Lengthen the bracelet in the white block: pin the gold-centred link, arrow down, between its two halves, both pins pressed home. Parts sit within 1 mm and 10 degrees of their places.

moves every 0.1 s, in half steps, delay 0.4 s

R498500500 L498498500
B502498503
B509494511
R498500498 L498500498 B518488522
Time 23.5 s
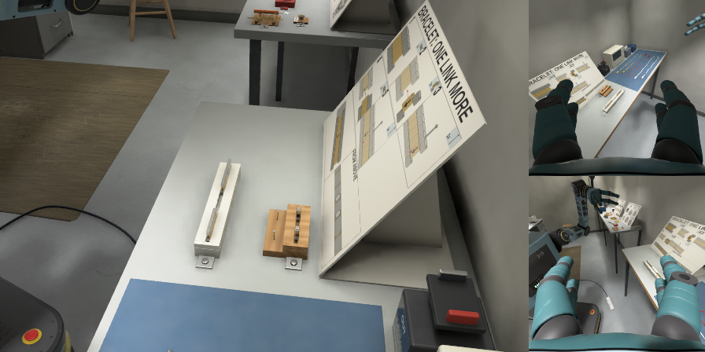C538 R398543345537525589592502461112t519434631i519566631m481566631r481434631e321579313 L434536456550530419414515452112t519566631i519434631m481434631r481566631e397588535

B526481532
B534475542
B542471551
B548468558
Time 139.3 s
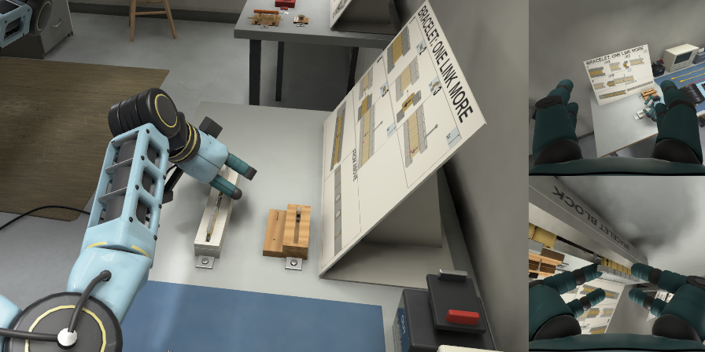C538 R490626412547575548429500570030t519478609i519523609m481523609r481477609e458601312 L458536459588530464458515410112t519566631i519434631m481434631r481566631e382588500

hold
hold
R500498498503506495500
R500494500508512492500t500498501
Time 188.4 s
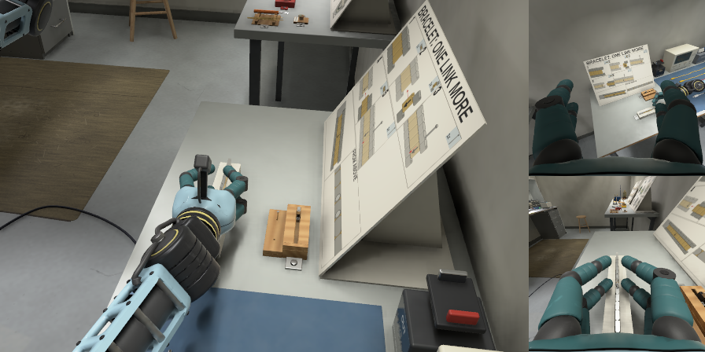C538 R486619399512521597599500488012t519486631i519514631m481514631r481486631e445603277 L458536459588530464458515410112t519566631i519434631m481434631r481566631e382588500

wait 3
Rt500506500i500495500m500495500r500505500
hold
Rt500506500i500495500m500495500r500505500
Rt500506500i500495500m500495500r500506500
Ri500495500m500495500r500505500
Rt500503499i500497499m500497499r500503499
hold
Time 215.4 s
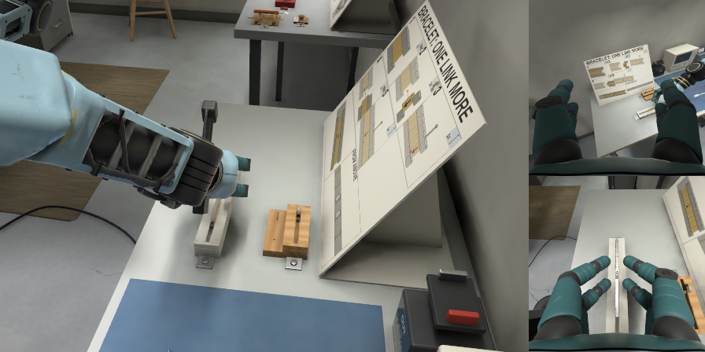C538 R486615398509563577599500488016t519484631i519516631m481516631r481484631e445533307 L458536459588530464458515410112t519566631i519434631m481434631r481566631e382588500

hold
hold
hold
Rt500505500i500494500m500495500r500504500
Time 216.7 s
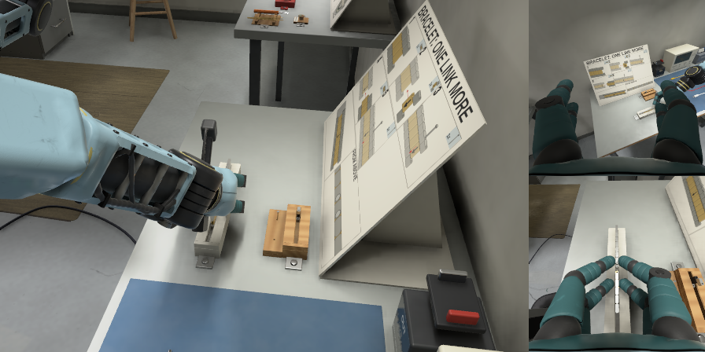C538 R485621396510563577599500488001t519492631i519508631m481510631r481489631e448537304 L458536459588530464458515410112t519566631i519434631m481434631r481566631e382588500

hold
hold
R500500500
R501500504
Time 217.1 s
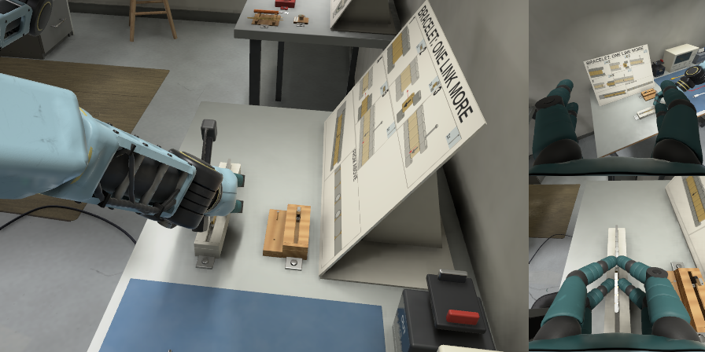C538 R486621396510563577599500488000t519493631i519506631m481508631r481490631e448537304 L458536459588530464458515410112t519566631i519434631m481434631r481566631e382588500

R502500510
R501500514
R501500514
R499500515i500496498
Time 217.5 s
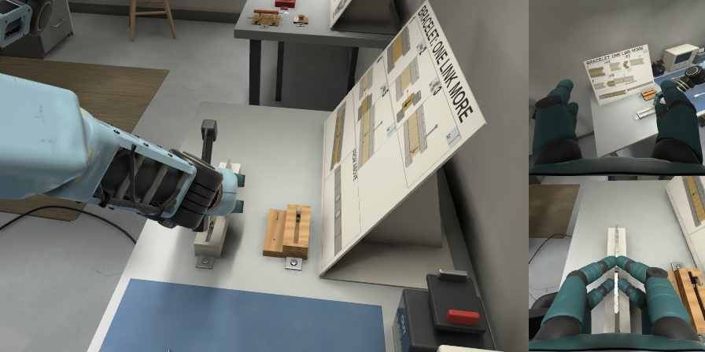C538 R486621396510563577599500488000t519493631i519506631m481507631r481490631e448537304 L458536459588530464458515410112t519566631i519434631m481434631r481566631e382588500

R501498512
R500498510
Rt500502499
hold
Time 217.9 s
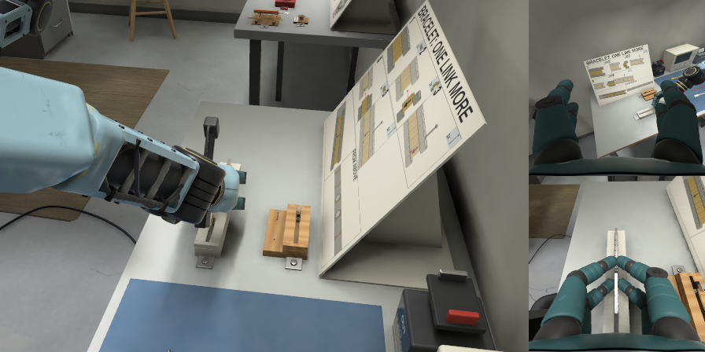C538 R486621398509563577599500488000t519493631i519506631m481507631r481490631e449537306 L458536459588530464458515410112t519566631i519434631m481434631r481566631e382588500

hold
hold
Rt500501499i500497498m500497499
Rt500497499i500502499m500501499r500500499
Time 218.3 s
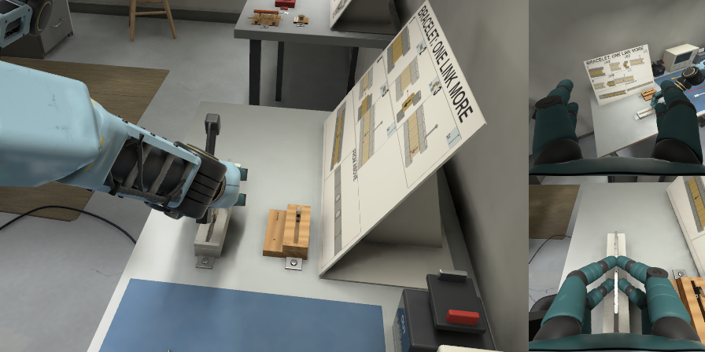C538 R486621400509563577599500488000t519493631i519506631m481507631r481490631e449537308 L458536459588530464458515410112t519566631i519434631m481434631r481566631e382588500

Rt500493500i500507500m500505500r500497500
Rt500493500i500509500m500506500r500496500
Rt500495501i500507501m500506501r500496501
Rm500504501r500498501
Ri500501500m500502500
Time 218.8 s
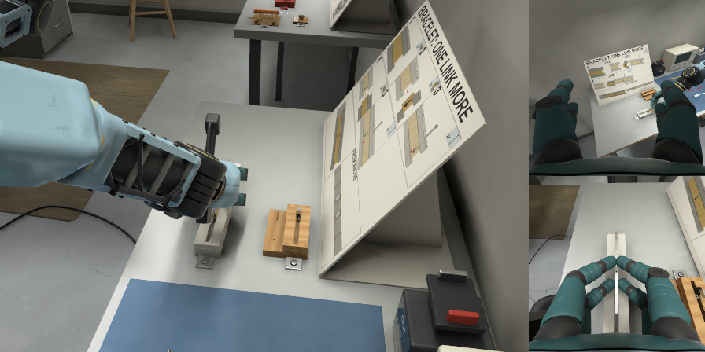C538 R486621400509563577599500488000t519492630i519507630m481508631r481490630e449537308 L458536459588530464458515410112t519566631i519434631m481434631r481566631e382588500

hold
R498492498500502500500
R500476498502504500500
R502466498502514498500
R507464496503528497500
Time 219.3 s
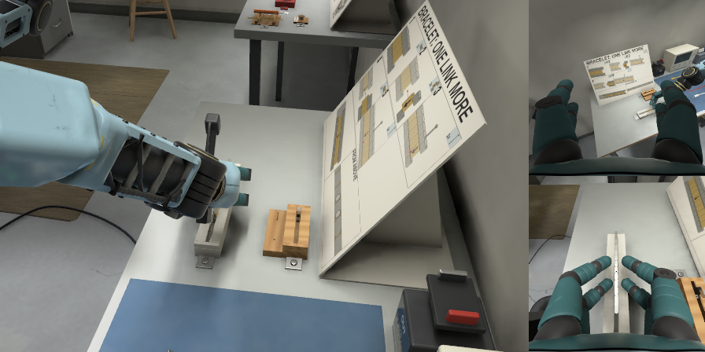C538 R486621400509563577599500488012t519485631i519514631m481514631r481486631e449537308 L458536459588530464458515410112t519566631i519434631m481434631r481566631e382588500

R515470494503542495500
R523480491505550495500
R526490488505552495500
R531496485505554495500e532582443
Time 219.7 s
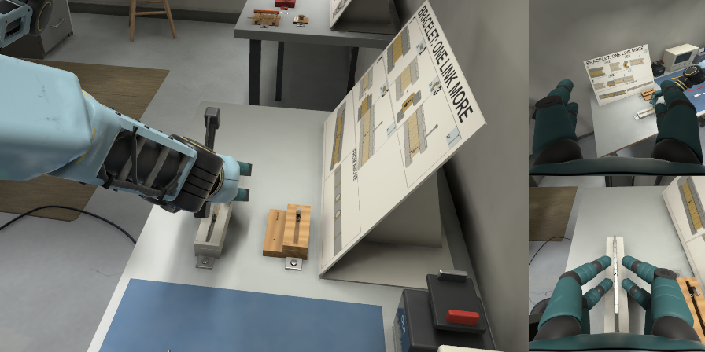C538 R487618400513563577599499484012t519485631i519514631m481514631r481486631e448536307 L458536459588530464458515410112t519566631i519434631m481434631r481566631e382588500

R533498484505556495500
R536496486507556494500
R534498486507556494500
R534498486507556494500
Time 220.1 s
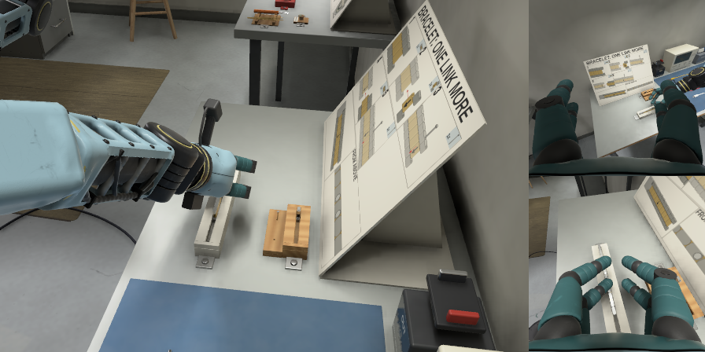C538 R490615400533561572592498460012t519486631i519514631m481514631r481486631e450541299 L458536459588530463458515410112t519566631i519434631m481434631r481566631e382588500

R532498489506556492500
R532500489506556492500e520522543
R531500491506556492500e518516553
R531502491506556492500e518514560
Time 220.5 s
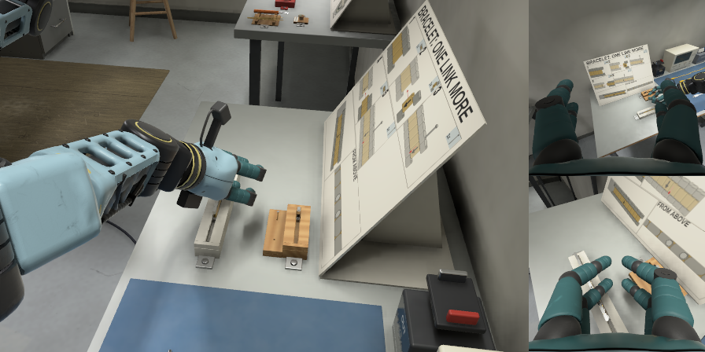C538 R497615397554558561576497435012t519486631i519514631m481514631r481486631e454551295 L458536459588530464458515410112t519566631i519434631m481434631r481566631e382588500

R531504491505556495500e516514562
R530506489505556495500e514514569
R528510489505552495500
R523518491505548495500
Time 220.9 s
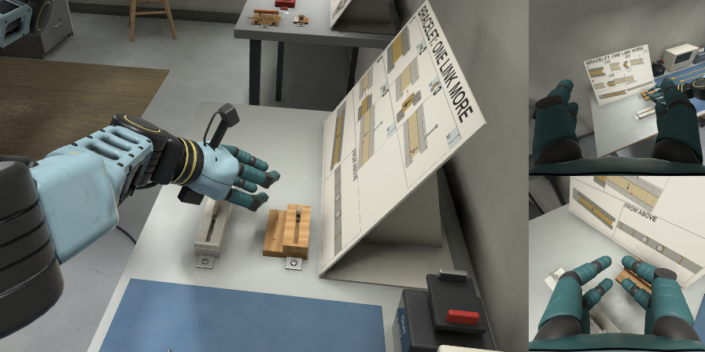C538 R502615395572554544553498415012t519486631i519514631m481514631r481486631e457556300 L458536459588530464458515410112t519566631i519434631m481434631r481566631e382588500

R517518494503538495500
hold
hold
hold
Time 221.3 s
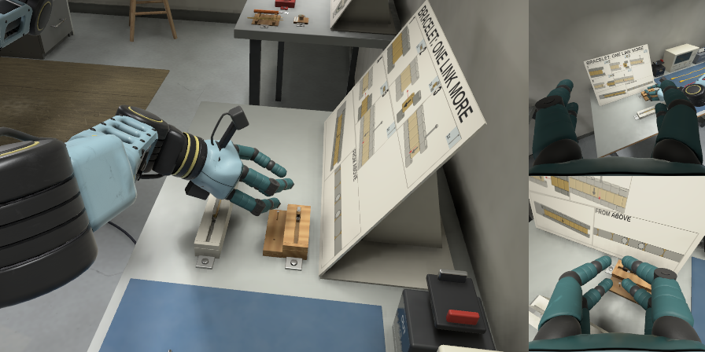C538 R508616393583552523527499404012t519486631i519514631m481514631r481486631e459558309 L458536459588530464458515410112t519566631i519434631m481434631r481566631e382588500

hold
hold
hold
R498512498
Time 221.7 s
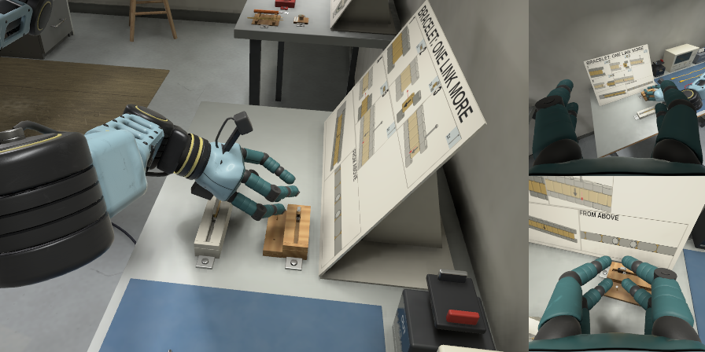C538 R510618393586550512514500401012t519486631i519514631m481514631r481486631e460560315 L458536459588530464458515410112t519566631i519434631m481434631r481566631e382588500

R498522498
R498528498
R500526498
R500520498
R499514496
hold
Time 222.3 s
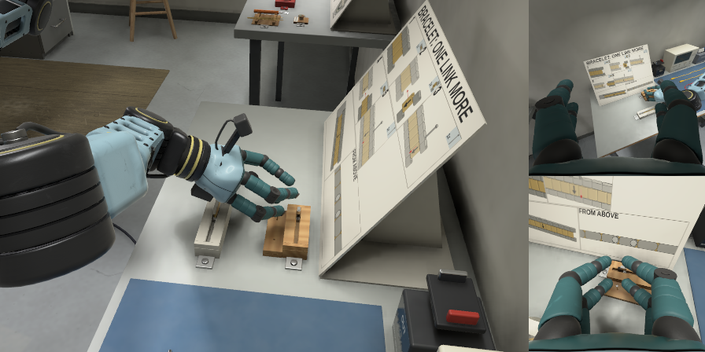C538 R509620393586550512514500401012t519486631i519514631m481514631r481486631e460561316 L458536459588530464458515410112t519566631i519434631m481434631r481566631e382588500

hold
R498500498
hold
hold
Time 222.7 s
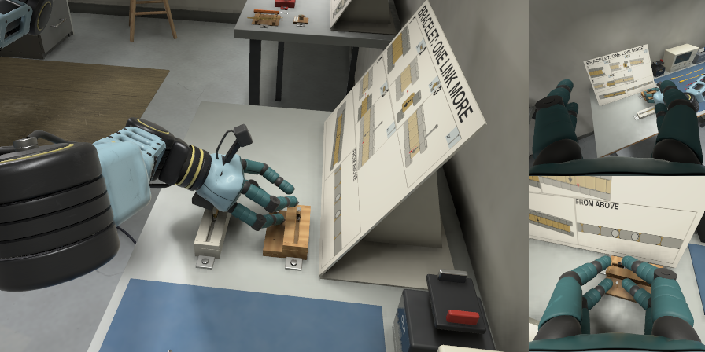C538 R510624393586550512514500401012t519486631i519514631m481514631r481486631e461563317 L458536459588530464458515410112t519566631i519434631m481434631r481566631e382588500

hold
hold
hold
hold
hold
R500500498
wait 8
Rt500505500i500496501m500496501r500506500
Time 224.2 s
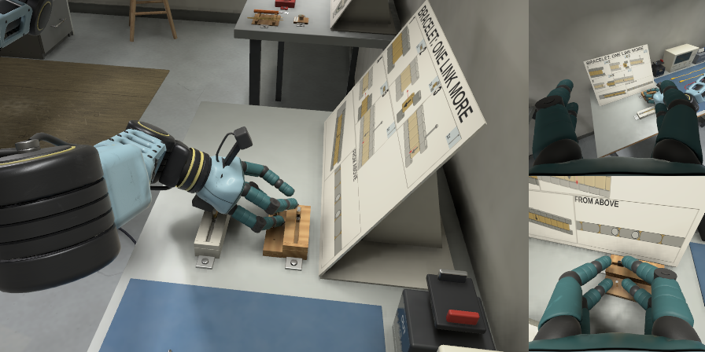C538 R510624393586550512514500401012t519486631i519514631m481514631r481486631e461564317 L458536459588530464458515410112t519566631i519434631m481434631r481566631e382588500

hold
Rt500505500i500495500m500496500r500506500
Rt500505500i500494500m500494500r500506500
Rt500505500i500494500m500494500
Rt500505500i500495500
Rt500501499i500497498m500497498r500504498
Ri500498498m500498498
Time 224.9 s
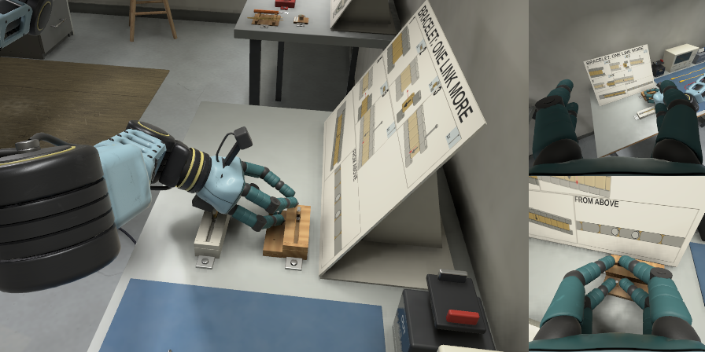C538 R510624393586550512514500401003t519491631i519510631m481511631r481492631e461564317 L458536459588530464458515410112t519566631i519434631m481434631r481566631e382588500

hold
hold
hold
R499494496
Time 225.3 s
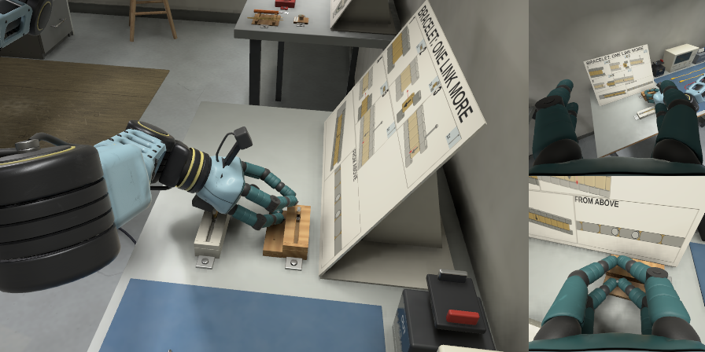C538 R510624393586550512514500401000t519493631i519507632m481508632r481493632e461564317 L458536459588530464458515410112t519566631i519434631m481434631r481566631e382588500

R499486496
R499478496500496500500
R498472498500488500500
R496466499502476500500
